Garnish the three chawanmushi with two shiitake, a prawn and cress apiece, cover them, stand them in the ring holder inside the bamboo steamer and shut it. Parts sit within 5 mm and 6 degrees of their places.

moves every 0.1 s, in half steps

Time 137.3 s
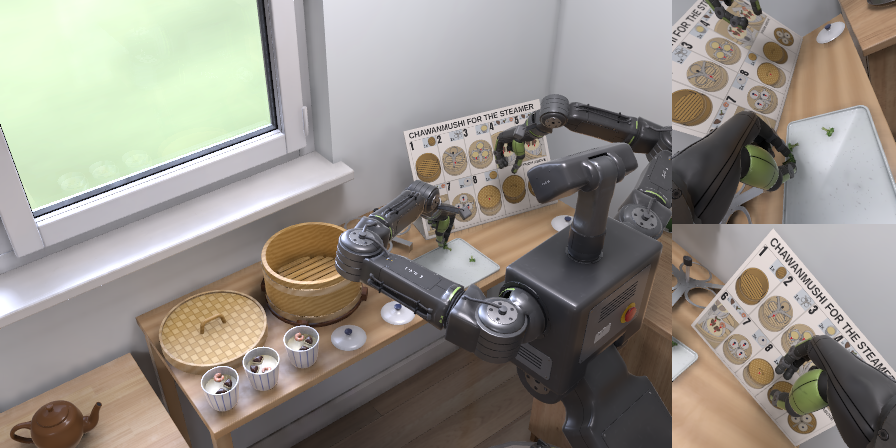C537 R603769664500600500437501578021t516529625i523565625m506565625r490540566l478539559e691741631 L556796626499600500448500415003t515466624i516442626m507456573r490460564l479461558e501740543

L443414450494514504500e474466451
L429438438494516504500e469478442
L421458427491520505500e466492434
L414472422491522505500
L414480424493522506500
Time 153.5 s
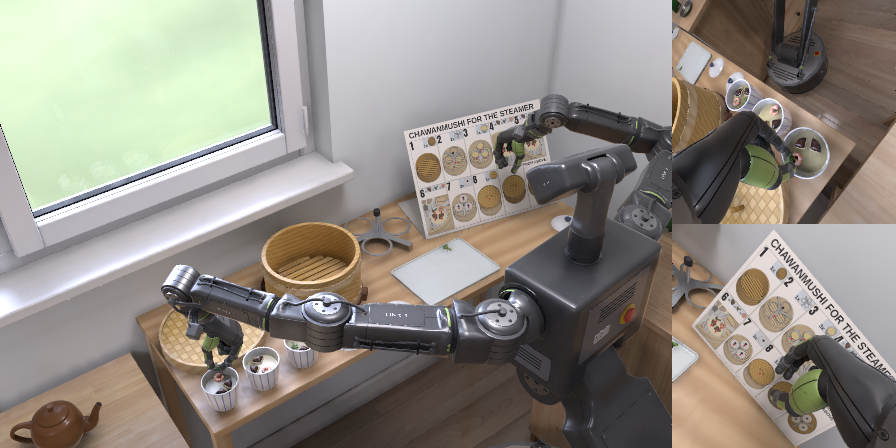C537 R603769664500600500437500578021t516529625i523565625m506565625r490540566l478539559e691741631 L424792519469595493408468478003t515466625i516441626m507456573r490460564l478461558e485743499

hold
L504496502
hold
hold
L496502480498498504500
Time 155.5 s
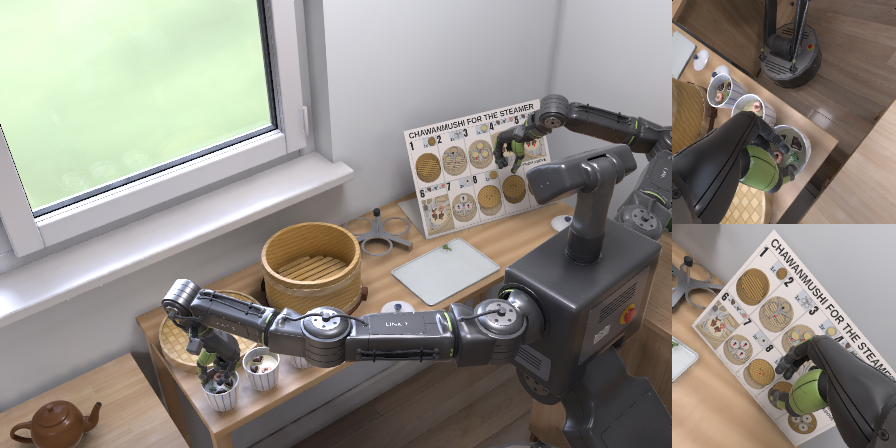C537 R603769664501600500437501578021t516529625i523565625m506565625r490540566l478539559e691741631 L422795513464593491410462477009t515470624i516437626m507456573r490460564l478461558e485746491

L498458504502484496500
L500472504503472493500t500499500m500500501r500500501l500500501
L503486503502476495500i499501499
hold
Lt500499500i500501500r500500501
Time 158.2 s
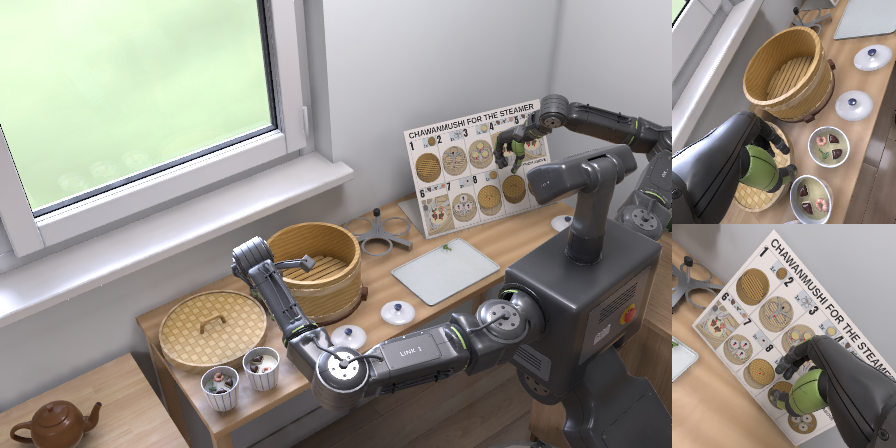C537 R603769664500600500437501578021t516529625i523565625m506565625r490540566l478539559e691741631 L457775543500599487504487401007t515469624i515438626m507456574r490460566l479461559e491744465

L574476560515428500500e512498474
L573476557514428502500e506486492
L572478554514432504500e499484508
L558482546511446505500
L542486534507460503500
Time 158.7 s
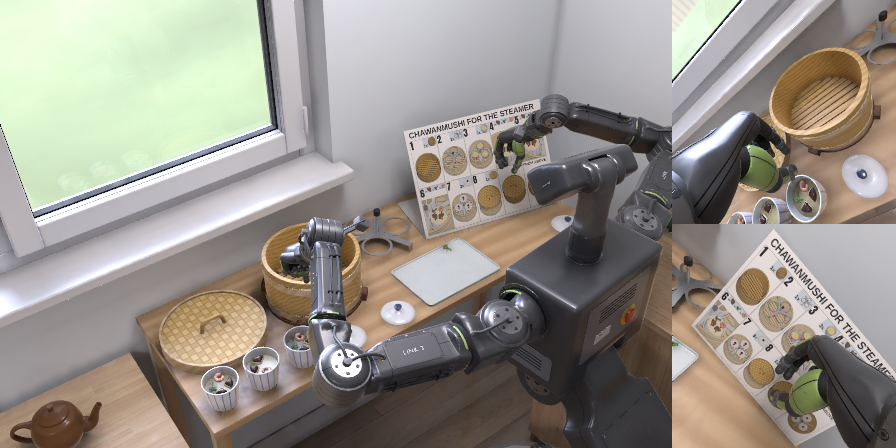C537 R603769664500600500437500578021t516529625i523565625m506565625r490540566l478539559e691741631 L474769558500600499558499419007t515469624i515438626m507456574r490460566l479461559e491741465

L521492516504478500500
L507496503
hold
hold
hold
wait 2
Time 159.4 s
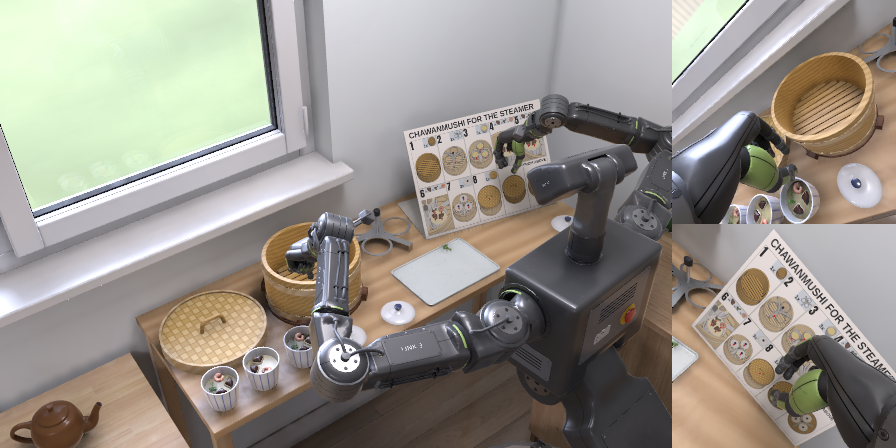C537 R603769664500600500437500578021t516529625i523565625m506565625r490540566l478539559e691741631 L476769560501600500563500422007t515469624i515438626m507456574r490460566l479461559e491740466

hold
hold
B500502501
B501509502
L499500497 B501519505
B502529508
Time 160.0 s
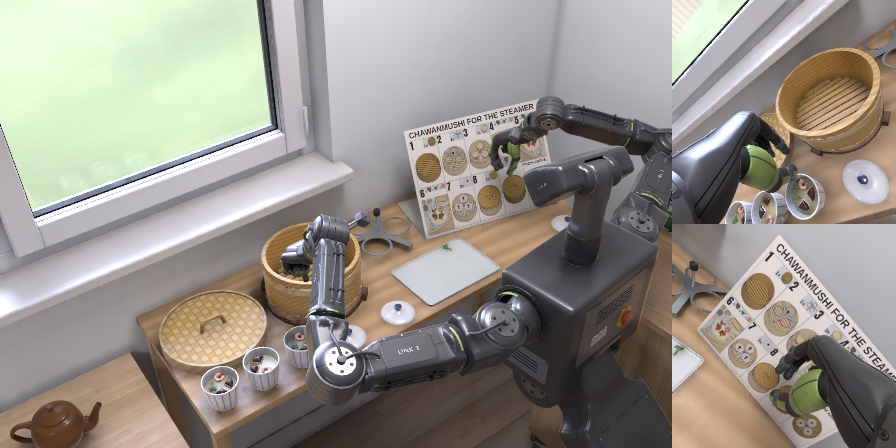C537 R598769661500600499436501577021t516529625i523565625m506565625r490540566l478539559e687741630 L472768556500600500564500423007t515469624i515438626m507456574r490460566l479461559e488740463

B502538511
B503546513
B503552514
B503557515
B503561517
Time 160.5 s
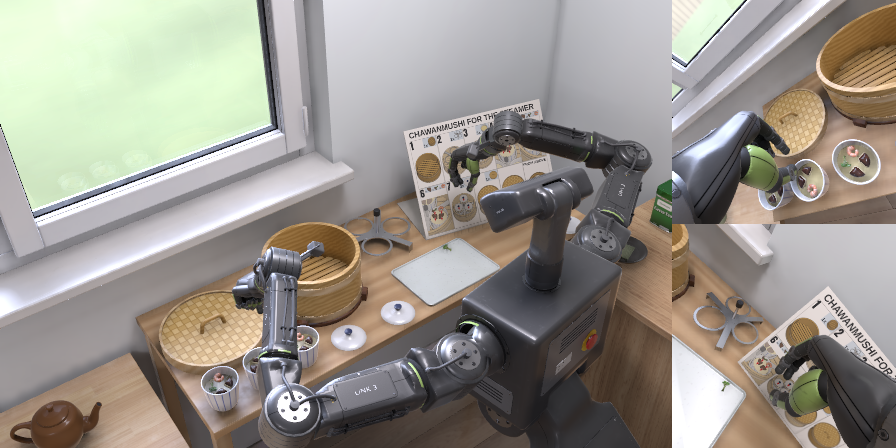C537 R567769643500600500432501574021t516529625i523565625m506565625r490540566l478539559e661741618 L447769531500600500568500427007t515469624i515438626m507456574r490460566l479461559e470741441

B503563518
B503564518
B504564518
B504562517
B503558516
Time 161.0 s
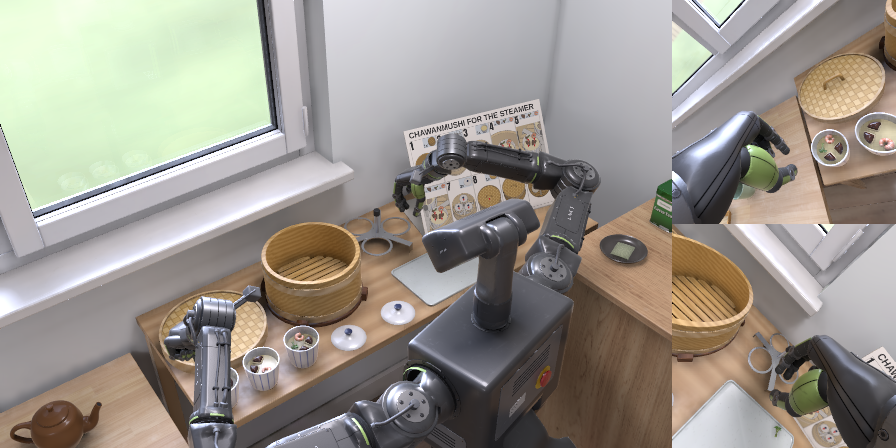C537 R531769618501600500428501569021t516529625i523565625m506565625r490540566l478539559e626741600 L419769498501600500573500431007t515469624i515438626m507456574r490460566l479461559e448740411

B503552514
B503545512
B502538510
B501529508
B501520506
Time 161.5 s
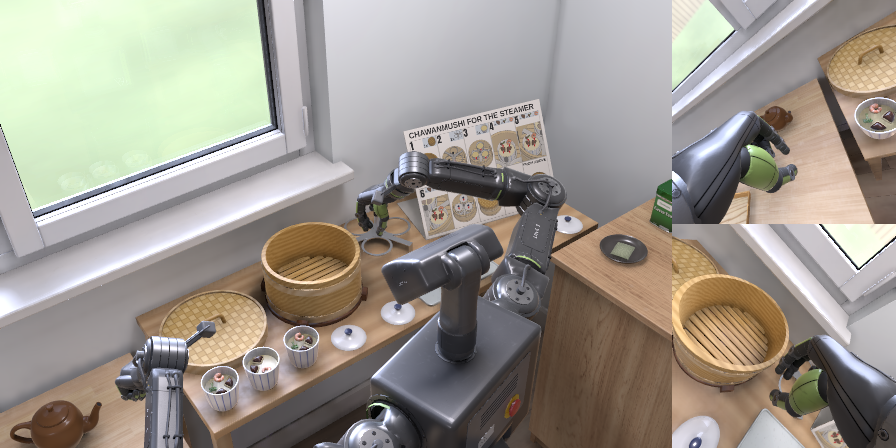C537 R510769602501600500425501566021t516529625i523565625m506565625r490540566l478539559e604741586 L403769477501600501576500435007t515469624i515438626m507456574r490460566l479461559e434740390

B501510503
hold
hold
hold
hold
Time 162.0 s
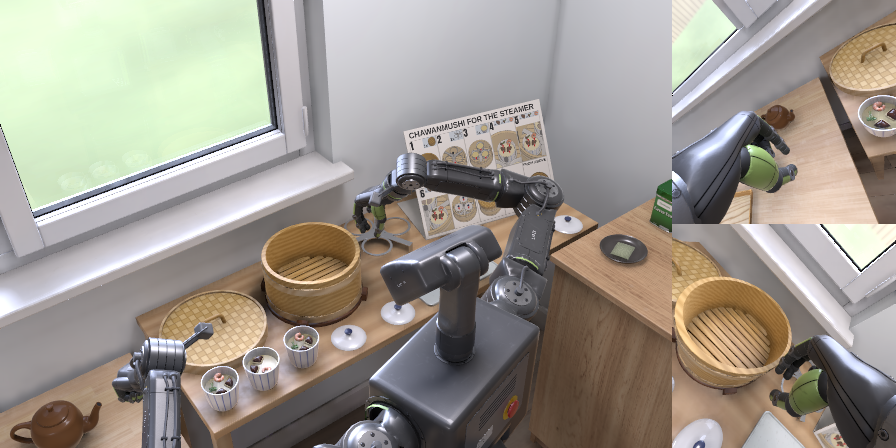C537 R509769601500600500425501566021t516529625i523565625m506565625r490540566l478539559e602741585 L402769477500600500576500435007t515469624i515438626m507456574r490460566l479461559e433740387

hold
hold
L501498498
hold
hold
hold
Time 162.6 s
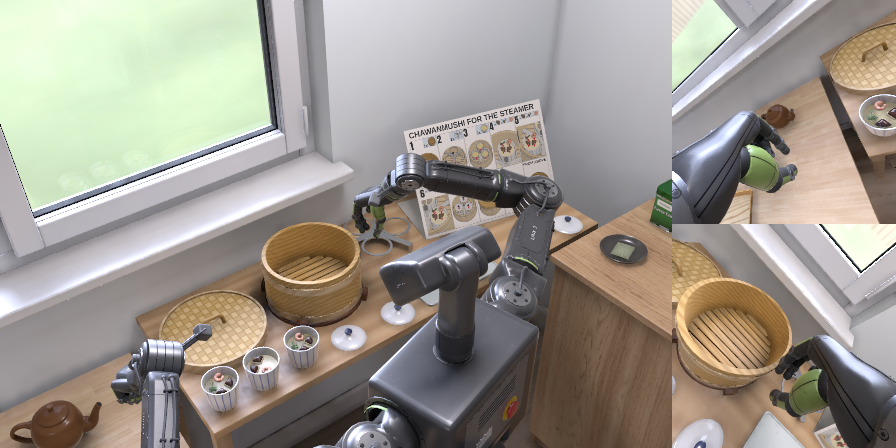C537 R509769601500600500425500566021t516529625i523565625m506565625r490540566l478539559e601741585 L402769476501600500576500435007t515469624i515438626m507456574r490460566l479461559e433740387

Rt499498500i500502501m500499499
Rt499489502i499513503m499490492
Rt499475502i497527502m499481476
Rt500466499i494534498m500479463
Rt500470496i493527495m501489461
Rt501482496i495514496m501498474
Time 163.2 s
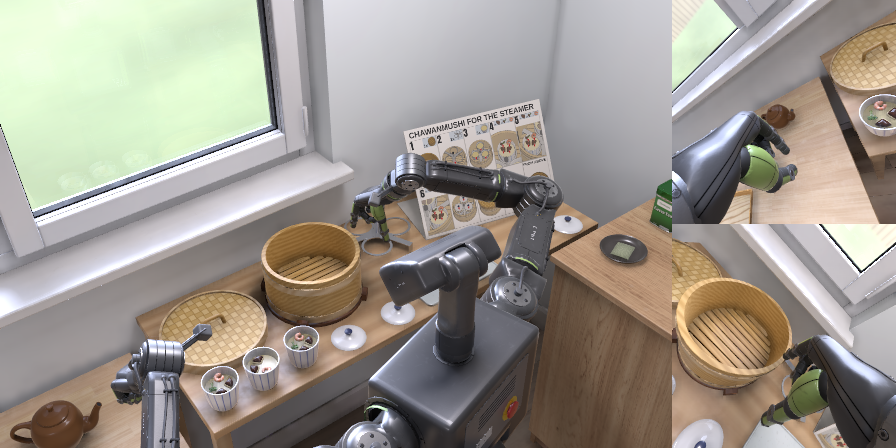C537 R509769601500600500425500566061t515496625i518601626m506542587r490540566l478539559e601741585 L402769476501600500576500435007t515469624i515438626m507456574r490460566l479461559e433740387

Rm500501488
Rm500501496
Rt500501500i500499500
R510502507500492500500t500511501i500489501m500500499
R525510518500480500500t500514501
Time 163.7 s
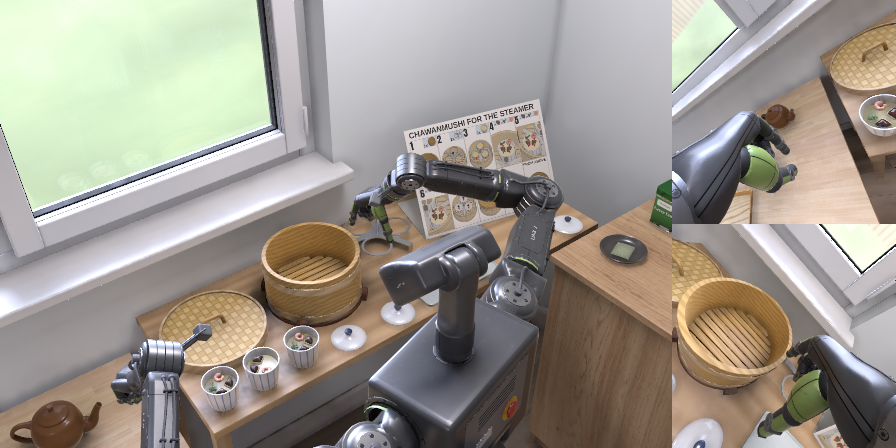C537 R510769602501600500423501564066t515491624i516601625m506544574r490540566l478539559e602741584 L402769476501600500576500435007t515469624i515438626m507456574r490460566l479461559e433740387

R543518530500464500500t500514501i500485501
R560526542499448502500t499512500i499486500
R571532552499438502500t499513500i499487500
R576534556502434501500t500513500i500488500
R573534557502434501500t500511500i500488500
